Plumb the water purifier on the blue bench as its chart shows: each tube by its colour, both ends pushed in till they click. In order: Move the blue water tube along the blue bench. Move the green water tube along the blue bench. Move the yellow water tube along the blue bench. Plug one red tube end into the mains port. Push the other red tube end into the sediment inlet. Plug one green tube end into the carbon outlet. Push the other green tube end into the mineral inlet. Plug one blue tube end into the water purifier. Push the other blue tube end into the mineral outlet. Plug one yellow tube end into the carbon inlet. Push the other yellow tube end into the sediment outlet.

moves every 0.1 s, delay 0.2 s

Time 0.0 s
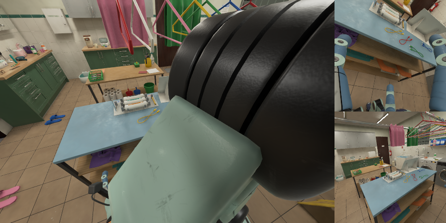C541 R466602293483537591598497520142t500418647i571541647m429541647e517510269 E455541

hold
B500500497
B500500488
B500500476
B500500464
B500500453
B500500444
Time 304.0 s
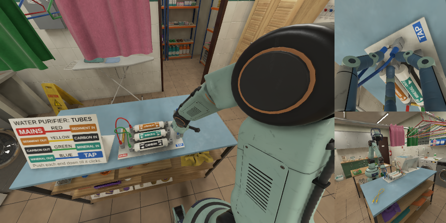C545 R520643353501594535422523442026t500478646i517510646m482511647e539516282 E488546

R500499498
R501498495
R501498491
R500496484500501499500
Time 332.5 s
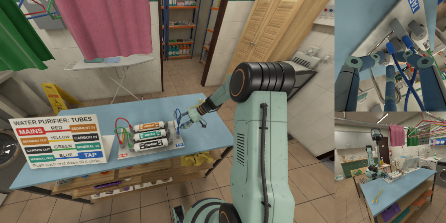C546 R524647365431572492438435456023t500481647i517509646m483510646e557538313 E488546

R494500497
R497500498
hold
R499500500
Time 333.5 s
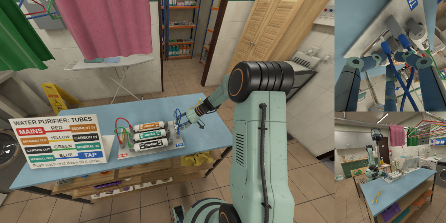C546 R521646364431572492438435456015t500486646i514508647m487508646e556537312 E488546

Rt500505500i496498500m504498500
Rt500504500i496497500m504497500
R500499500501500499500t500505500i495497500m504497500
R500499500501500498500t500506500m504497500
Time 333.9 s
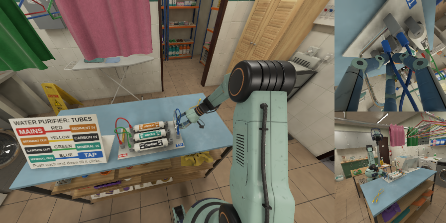C545 R520645364431572492438435456007t500490647i511506647m490506647e556536312 E488546

R500500500501500497500t500507499i493496498m506497499
R500500500502501496500t500508499i496498498m507496499
R500499500502501496500t500506497i492496496m506497497
R501499500502501496500t500513493i484491491m514492492
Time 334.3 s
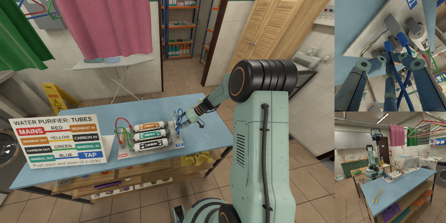C545 R521645364433574493436438455004t500492649i510506649m491505648e555534310 E488546

R504496502t500518489i476486485m521488486
R509492503t500521488i474485483m523487484
R514486502i474486483
R516481500
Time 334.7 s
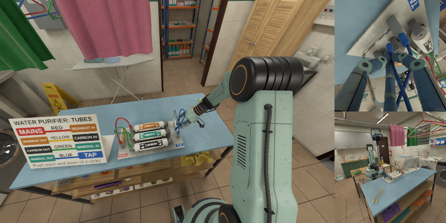C545 R522644365436577496432442455002t500493649i511505649m493503648e555533308 E488546

R511486500
hold
R500500500
hold
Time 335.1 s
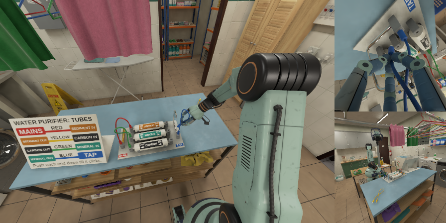C545 R527638365436577496432442455002t500493649i511505649m493503648e557530306 E488546

hold
R504499497497507497500
R507497493495515494500
R508496491496517493500
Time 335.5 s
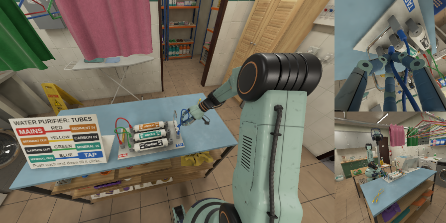C545 R527638364437577496431442456002t500493649i511505649m493503648e556529304 E488546

R508496491496517494500
R507497491496518494500
R507497491496518494500
R505497490495518494500
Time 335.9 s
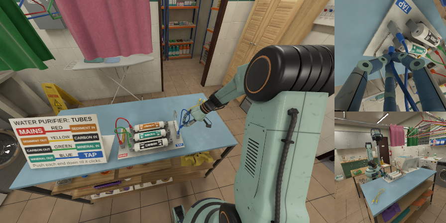C545 R531637361445583506418447480002t500493649i511505649m493503648e555523296 E488546

R504497490495517495500
R503497490495517495500
R502497490494517495500
R500498489493517495500
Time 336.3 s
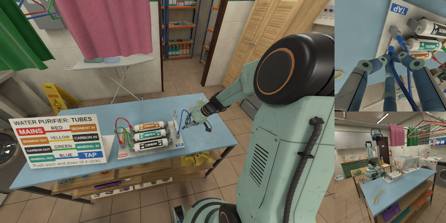C545 R533636357454588514412453507002t500493649i511505649m493503648e553518288 E488546

R499498489494517495500
R499497489495518495500
R498497489495518495500
R498498489495518496500
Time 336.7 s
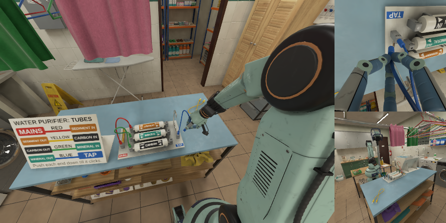C546 R534635353465592517414461534002t500493649i511504649m493503648e551515281 E488546

R497498490496518496500
R496498491496518496500
R495498491496518497500
R494499491496519498500
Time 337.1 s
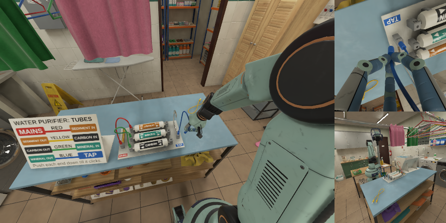C546 R533634348476595519425470559002t500493649i511504649m493503648e548512276 E488546

R493498492496519498500
R492498493497518498500
R491498493497519499500
R490498493497519499500
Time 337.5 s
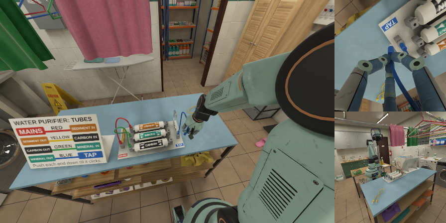C545 R530634344485597518444476579002t500493649i511504648m493503648e547511272 E488546

R490498494497519498500
R490499495498519498500
R490499496499519499500
R489499496499519499500
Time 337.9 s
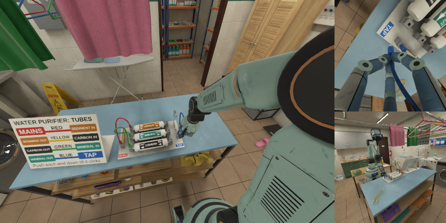C545 R526633342492598518468481593002t500493649i511504648m493503648e545511271 E488546

R489499497499519499500
R489499498499520500500
R489499500500519500500
R489499500500519500500
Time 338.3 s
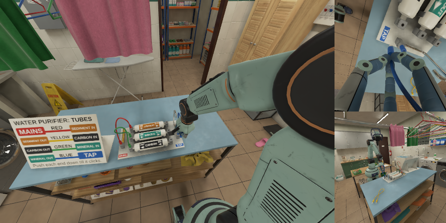C545 R522633340499598517495483598001t500493648i511503648m493504648e543511271 E488546

R489499501500519500500
R489499502500519500500
R489499503501519500500
R489500503501519500500
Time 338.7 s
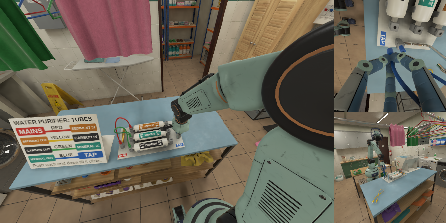C545 R517632340504599517524483596000t500494648i509503648m493504648e541512273 E488546

R489500503501519500500
R489500504501520499500
R488499506501519499500
R488500508501519499500
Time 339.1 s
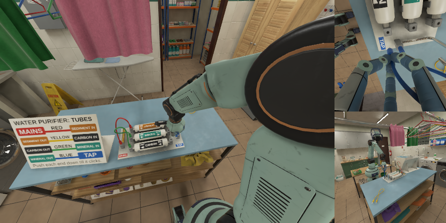C545 R512632342509598516550482584000t500494648i509503648m494505648e537513276 E488546

R488500509501519499500
R489500510501519499500
R489500511501519499500
R490500511502518499500
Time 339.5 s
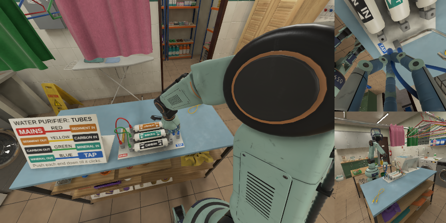C545 R507632345515598513572480566000t500494648i509502648m494505648e533516281 E488546

R491500512502519499500
R491500514501519499500
R492501515500519499500
R493501515500519499500
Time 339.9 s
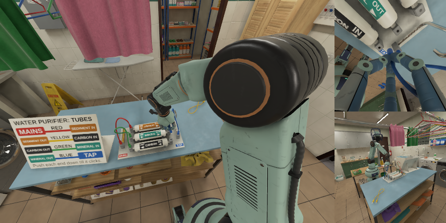C545 R503632350520597510588478542000t500494648i509502648m494505648e528521287 E488546

R493500516501519499500
R493500517501518499500
R494501516501517499500
R497501510501511499500
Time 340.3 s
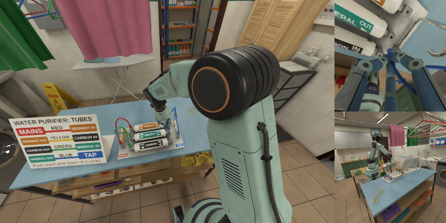C545 R500632357523597504596477515000t500494648i509502648m494505648e524526294 E488546

R499500503
hold
hold
hold
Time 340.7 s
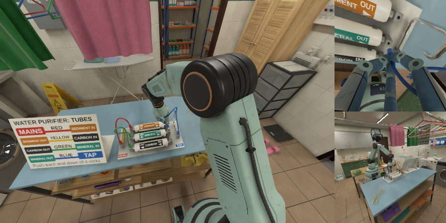C546 R499632360524597501597476502000t500494648i510502648m494505648e523528296 E488546

R501504500499500501500
R503507501498500502500
R504509501498500503500
R504508501498500503500
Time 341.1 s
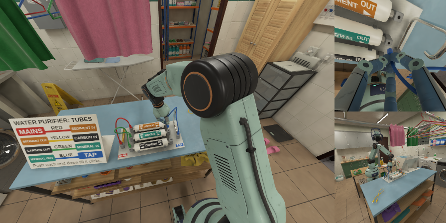C545 R499634360523597500597477502000t500494648i510502648m494505648e524529297 E488546

R503505500
hold
hold
hold
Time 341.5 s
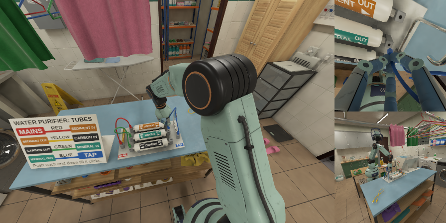C546 R501636360520598498598480503000t500494648i509502648m494505648e524529298 E488546

R497501504
R496504507
R498505504
R500504500
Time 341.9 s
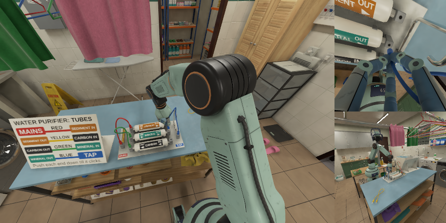C545 R500637362520598498598480503000t500494648i509502648m494505648e523530299 E488546

R502504498
R502504498
R502504498
R502504498
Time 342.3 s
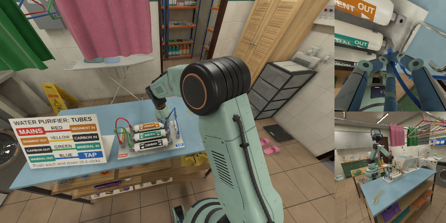C545 R500639362520598498598480503000t500494648i509502648m494505648e523531300 E488546

R502504498
R502505498
R503504498501500501500
R504503497502500503500
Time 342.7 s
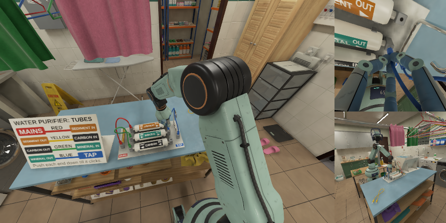C545 R501640361520598499598480503000t500494648i509502648m494505648e524531300 E488546

R505501497502500503500
R505500498502500503500
R503501499
hold
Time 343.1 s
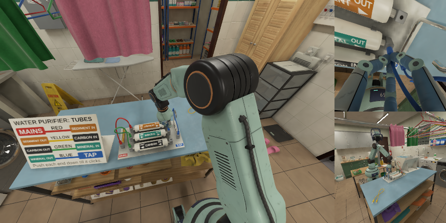C545 R502641360517599501599483502000t500494648i510502648m494505648e526528298 E488546

hold
R500504500
R500508500
R500511500
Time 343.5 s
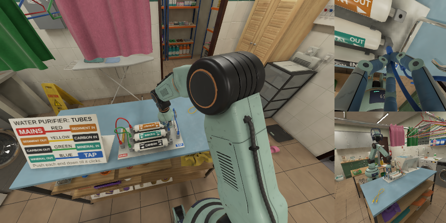C545 R503641360515599502599485502000t500494648i510502648m494505648e526528297 E488546

R501512499500500500500
R501514499
R501513500
R501512499t500519489
